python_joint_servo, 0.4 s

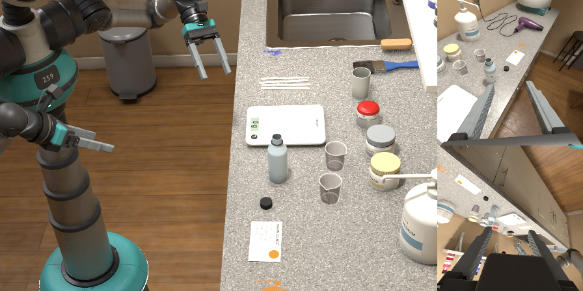R joints 55 37 -23 111 -83 94 -32, 395 -55 299, 8 74 -67, -99 2 -10, 66. L joints -29 52 58 136 -96 74 7, 342 332 257, 76 -27 -59, -23 -96 15, 57. Torso joints 347. Camera 1538 -603 1333, -60 46 -66, 66 75 -8
right.servo_j([0.952, 0.653, -0.409, 1.929, -1.448, 1.647, -0.550])
right.gripper.move(0.066)
left.servo_j([-0.514, 0.902, 1.015, 2.382, -1.682, 1.292, 0.122])
left.gripper.move(0.057)
torso.move(0.347)

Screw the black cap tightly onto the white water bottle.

right.servo_j([1.199, 0.533, -0.659, 1.845, -1.521, 1.748, -0.217])
right.gripper.move(0.058)
left.servo_j([-0.397, 1.058, 0.556, 2.165, -1.769, 0.954, -0.054])
left.gripper.move(0.050)
